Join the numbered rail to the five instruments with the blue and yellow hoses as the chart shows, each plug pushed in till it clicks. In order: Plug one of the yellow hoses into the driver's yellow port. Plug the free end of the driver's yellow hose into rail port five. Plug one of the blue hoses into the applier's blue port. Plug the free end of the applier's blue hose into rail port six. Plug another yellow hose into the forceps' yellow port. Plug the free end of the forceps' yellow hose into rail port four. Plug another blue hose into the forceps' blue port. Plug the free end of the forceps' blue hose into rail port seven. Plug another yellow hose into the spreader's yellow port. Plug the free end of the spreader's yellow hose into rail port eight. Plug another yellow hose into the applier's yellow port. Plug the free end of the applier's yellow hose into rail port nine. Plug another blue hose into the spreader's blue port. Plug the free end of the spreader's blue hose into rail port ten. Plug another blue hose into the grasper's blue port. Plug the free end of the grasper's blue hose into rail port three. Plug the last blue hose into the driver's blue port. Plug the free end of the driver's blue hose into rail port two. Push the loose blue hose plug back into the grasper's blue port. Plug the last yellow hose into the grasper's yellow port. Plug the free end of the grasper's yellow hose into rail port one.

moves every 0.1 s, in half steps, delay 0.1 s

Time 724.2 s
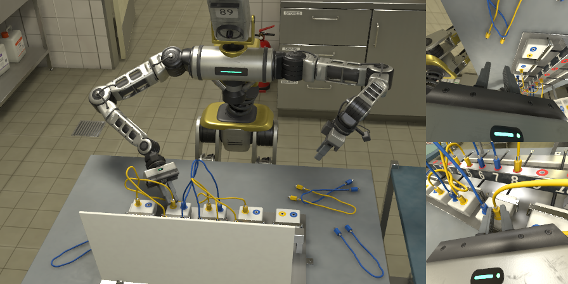C535 R456794588540546421411499455015e389750685 L575762605455588515467500406028e633722659

R497530503e506514502
R497534503e506516502
R497532503e506514502
R497536503e506514502
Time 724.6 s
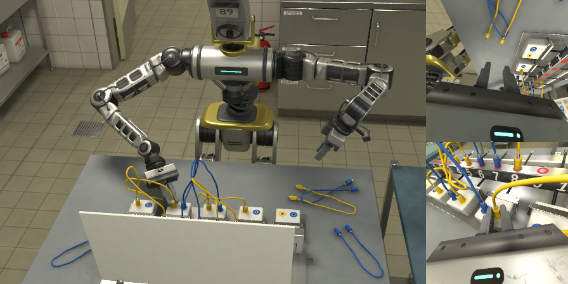C535 R456795588540545420411499455015e390753686 L575762605455588515467500406028e633722659

R497540503e506514500
R499502498500500500500e501498498
Re499494496
hold
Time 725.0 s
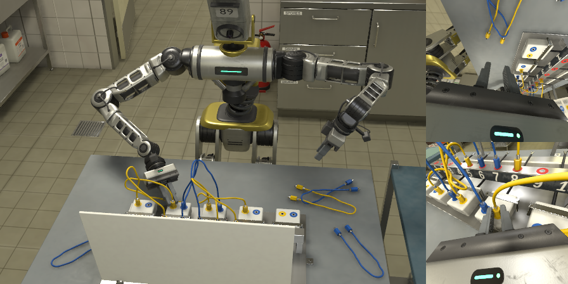C535 R456795588541544420411500455015e390753687 L575762605455588516467500406028e633722659

hold
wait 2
R499506498
R499510498
hold
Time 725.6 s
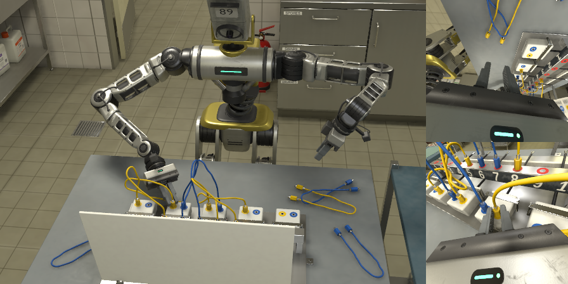C535 R456795588541544420411499455015e390753687 L575762605455588515467500406028e633722659

hold
R499508498
R499506498502500501513e504508501
hold
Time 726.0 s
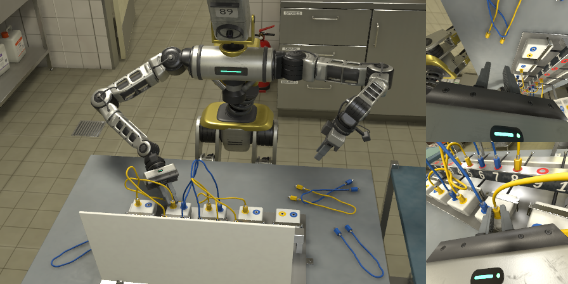C535 R456795588541544420411499454024e390754687 L575762605455588516467500406028e633722659

hold
hold
R499498502
R496494509
R491488520
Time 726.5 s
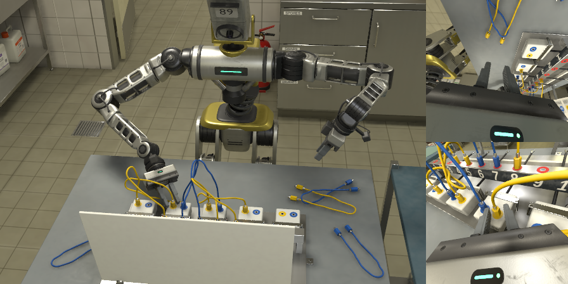C535 R456796588541545420411499454028e390754688 L575762605455588516467500406028e633722659

R487472534e485486535
R485458542503500503500e481478543
R491454543511500507500e481460526
R500458539518500511500
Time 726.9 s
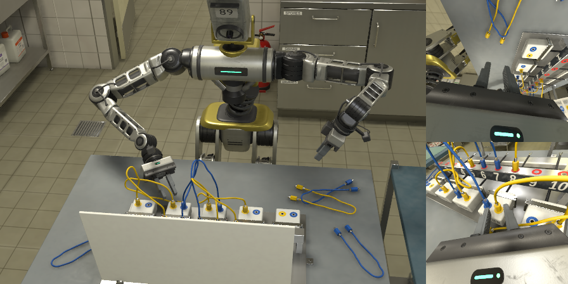C535 R453790595540546421411499455028e387751694 L575762605455588516467500406028e633722659

R508480531532498519500
R516502527545496524500
R520514526555494529500
R522520528558494532500
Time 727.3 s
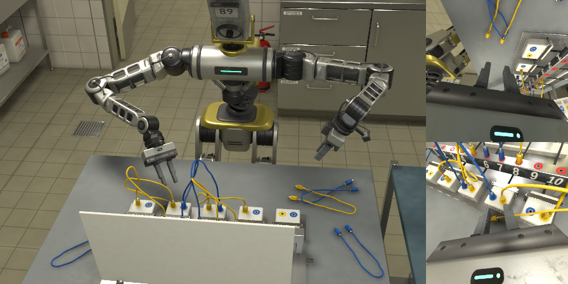C535 R455785603532572438412498453028e387743685 L575762605455588516467500406028e633722659

R522522528556494531500
R520520526549494527500
R519516521536496520500
R516512517523498514500
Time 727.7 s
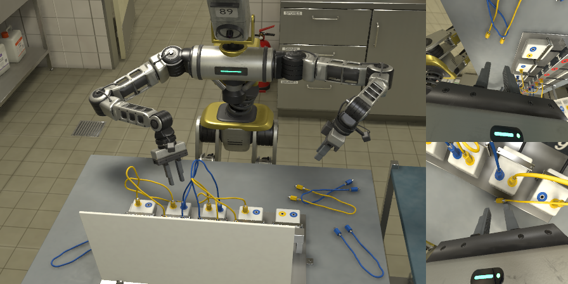C535 R460790609516595472415499448028e395745667 L575762605455588516467500406028e633722659

R513508512513498507500
R509504504
hold
hold
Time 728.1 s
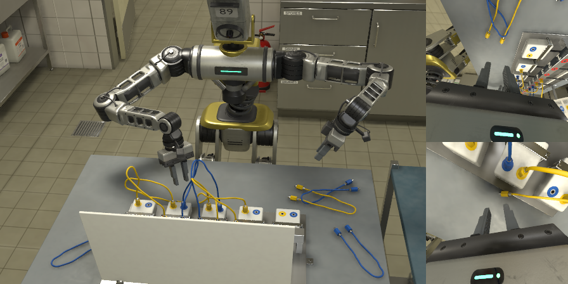C535 R462791611512597480415500447028e398745664 L575762605455588516467500406028e633722659

hold
R501502498501512498500
R501504498503524497500
R499508496504540493500
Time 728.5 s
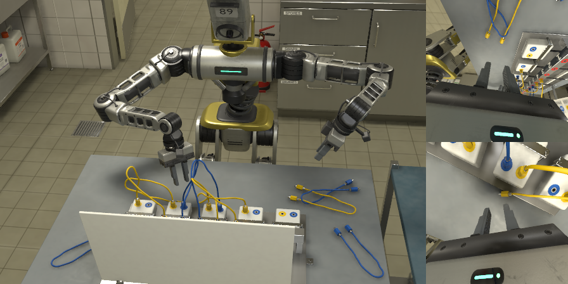C535 R463791611512597480411501455028e398746664 L575762605455588516467500406028e633722659

R498510491504556491500
R496510491504564491500
R496510491503566490500e504510499
R496510491503568488500e504510499
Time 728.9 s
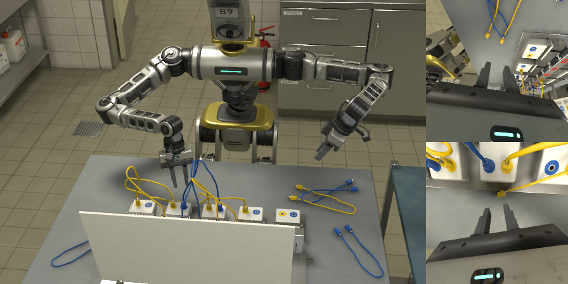C535 R462794609509597478400509500028e399748664 L575762605455588516467500406028e633722659

R496512491503568488500e506514500
R496512491503568488500
R496510491503568488500
R494510492501566488500
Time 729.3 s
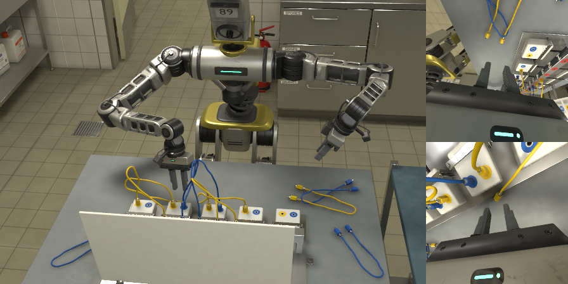C535 R461796607506597477415517550028e401752664 L575762605455588516467500406028e633722659

R494510490501566490500
R496512491501564490500
R496514491499558489500
R496522491500542492500
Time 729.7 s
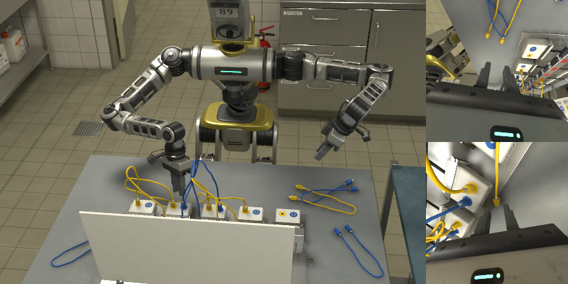C535 R460799605503597475449523583028e403756664 L575762605455588516467500406028e633722659

R497528489501524496500
R499532489501512498500
R500534492
R502526494
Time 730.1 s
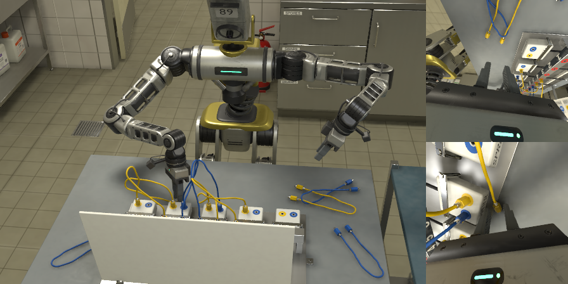C535 R460806603502597475460524589028e405759664 L575762605455588516467500406028e633722659

R501516496498498499472
R501508498
hold
hold
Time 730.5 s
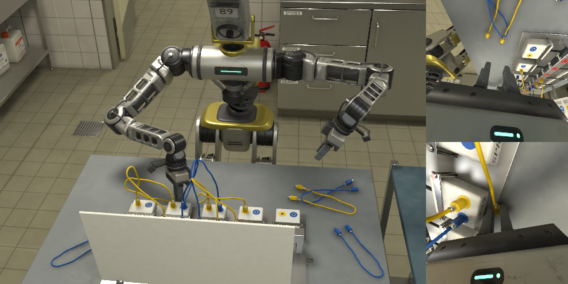C535 R460807602502597474460525588014e405760665 L575762605455588516467500406028e633722659

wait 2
R498498499
R498488499
R500464500498492499500
R499442502494484498500
R499420504490472497500
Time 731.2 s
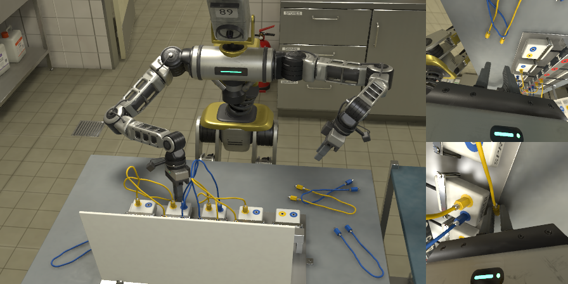C535 R460802602504596473456526586014e403757665 L575762605455588516467500406028e633722659

R500402508486458496500
R499388510481448495500e460448519
R499384510479444494500e459446524
R496384509474444495500
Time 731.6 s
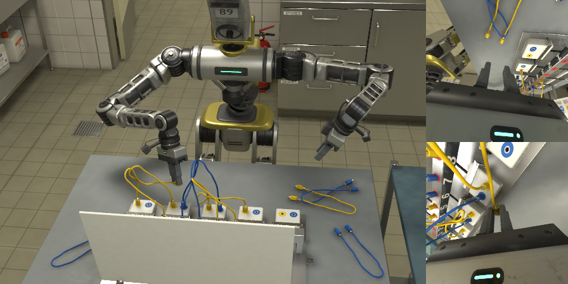C535 R459780604517592465432537563014e395747668 L575762605455588516467500406028e633722659

R488388507472444497500
R478392505471446499500
R467398502469448498500
R454410492465450499500
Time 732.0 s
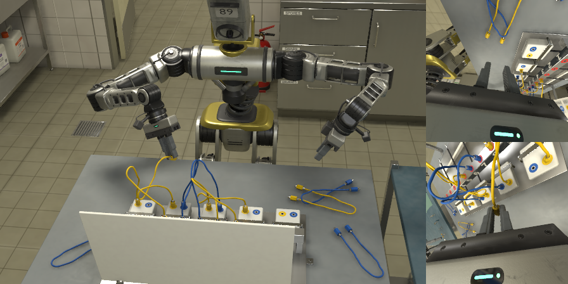C535 R456755606535583457414547521014e388738677 L575762605455588516467500406028e633722659

R445426480463452501500
R442450460462454503500
R441470441460458504500
R445484424457460505500
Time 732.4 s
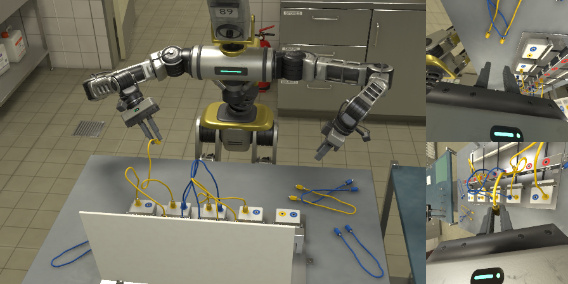C535 R444741600552570451414546476013e386737683 L575762605455588516467500406028e633722659

R457492410455460505500
R477496399453462506500
R492498395451466506500
R506506404451468506500
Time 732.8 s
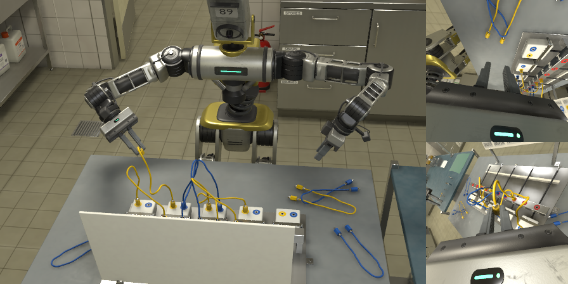C535 R436739579565554447426528439014e393743670 L575762605455588516467500406028e633722659

R513522417455472507500
R514548439464480505500
R510572461474486504500
R505596483485492502500
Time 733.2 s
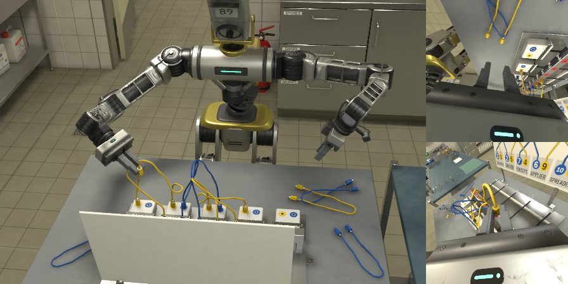C535 R438746563574540446439505421014e402749661 L575762605455588516467500406028e633722659

R503608495
R502608501498500501500
R502598501
R500580500500500500500
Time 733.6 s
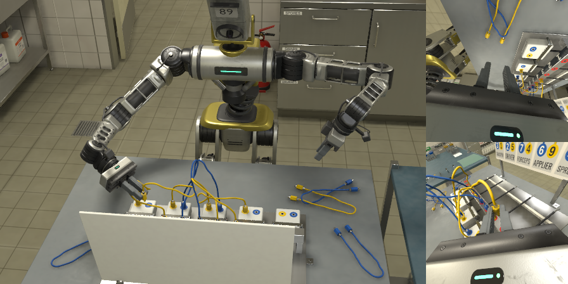C535 R438769562575538445441500419014e405759663 L575762605455588516467500406028e633722659

R502562501
R500540500
R500524500
R500512500
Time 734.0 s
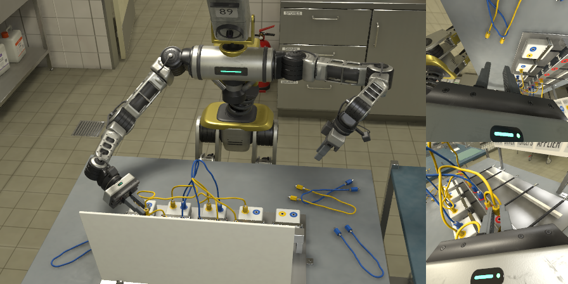C535 R438781562575538445441500419014e408762663 L575762605455588516467500406028e633722659

R500506500
hold
hold
hold
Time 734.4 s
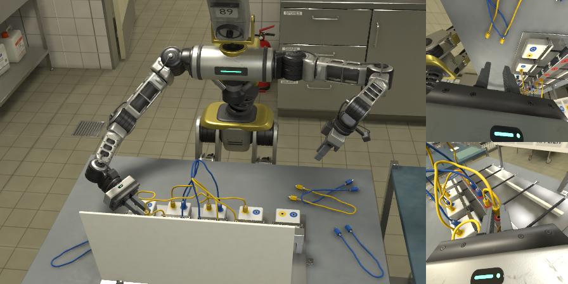C535 R438782562575538445441500419014e408762663 L575762605455588516467500406028e633722659

R500502500501500502500
R499506502504500507500
R501508502506500508500
R502508501505500505500
R502510501
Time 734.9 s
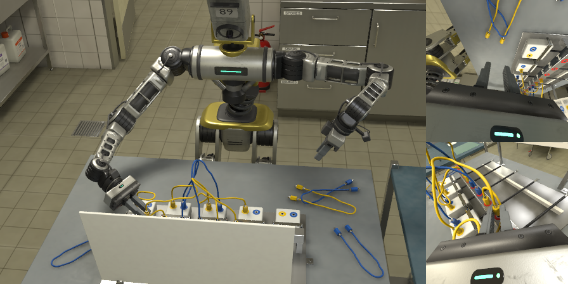C535 R438783562573543447441500419014e407761663 L575762605455588516467500406028e633722659

R500510500
R499514502
R498516501
R498520501
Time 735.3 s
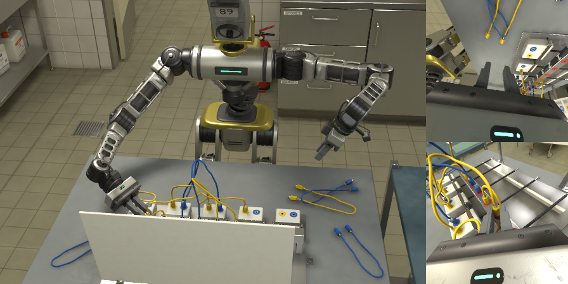C535 R439784562573542447441500419014e408762663 L575762605455588516467500406028e633722659

R498522501
R498524501
R498528501
R498532501
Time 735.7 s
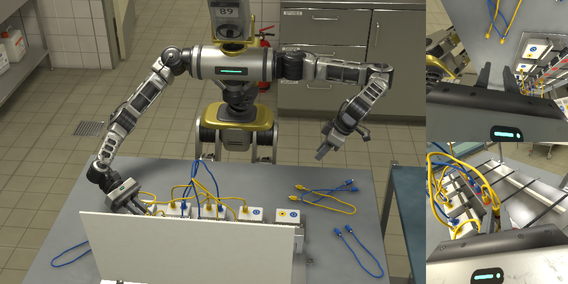C535 R439785562574541446441499419014e408762663 L575762605455588515467500406028e633722659

R497536503
R497540503
R495542503
R495544503
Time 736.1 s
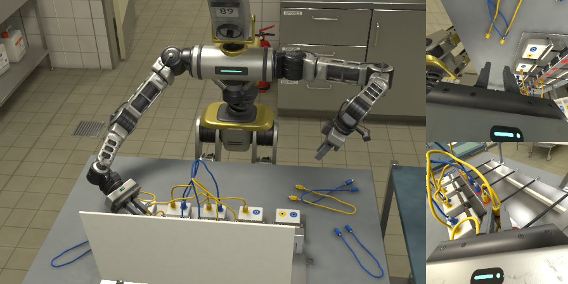C535 R439786562574540446441499419014e409763663 L576762605455588515467500406028e633722659

R499504498500500500500
hold
hold
hold
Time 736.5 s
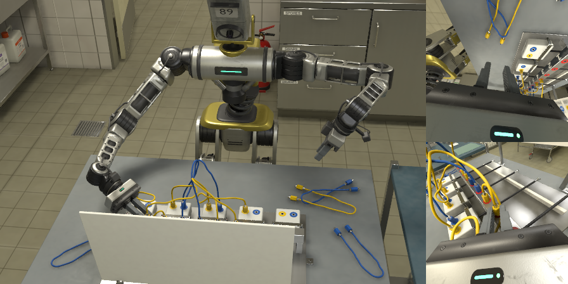C535 R439786562575539446442499419014e409763663 L575762605455588516467500406028e633722659

hold
hold
R499508498
R499512498
hold
